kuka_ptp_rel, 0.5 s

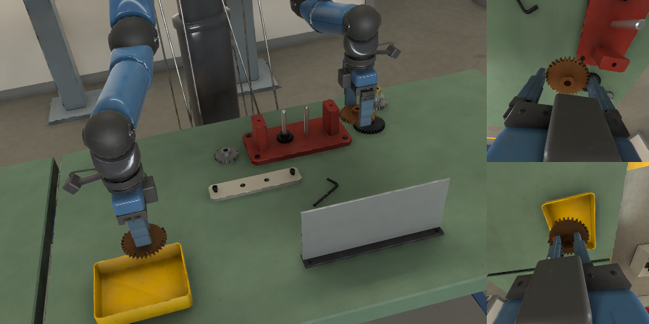R joints 27 41 54 0 -96 -100, 602 -485 150, 0 0 -100, 95 -30 0, 25. L joints -15 13 95 0 -107 -94, 499 105 122, 1 0 -100, -95 32 0, 84. Torso joints 845. Base. Camera 1275 -585 807, -70 34 -63, 50 86 -10

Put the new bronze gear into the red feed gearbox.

R: PTP_REL {A1 -0.02, A2 0.06, A3 -0.13, A4 -0.01, A5 0.06, A6 0.02}
R: GRIP(15.4)
L: PTP_REL {A1 -12.99, A2 -9.39, A3 14.19, A4 -0.12, A5 -4.96, A6 9.80}
L: GRIP(73.0)
